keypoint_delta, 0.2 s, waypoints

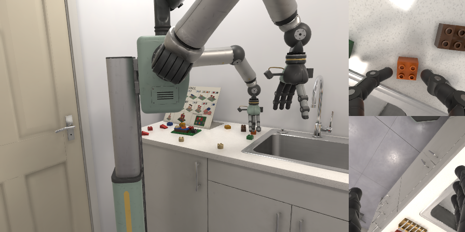R 382 175 830, 0 100 0, -7 0 100, 126, tips 0 -75 145, 23 74 147, 0 74 147, -23 74 147. L 469 431 1523, 0 100 -3, 22 3 98, 39, tips 0 29 145, 23 -102 130, 0 -28 147, -23 -103 129. Base. Camera 468, -1 22 98, 100 3 0

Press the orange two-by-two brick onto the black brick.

R500500500500501500500501500 L501510500499499490503499510t500494500i500500500m500505500r500501500 B500500500
